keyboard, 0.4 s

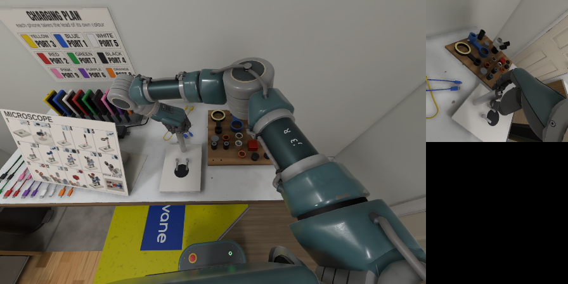R -133 465 390, 0 100 0, 98 0 18, 19, tips 12 28 124, 23 64 125, 5 61 124, -10 43 56, -22 41 51. Base. Head -6 55. Camera 639, 0 81 58, 100 0 0

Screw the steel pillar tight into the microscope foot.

> w2 q44 z4 thumb 0 -2 -1 index 0 2 0 middle 0 2 0 B 0 0 -0.1
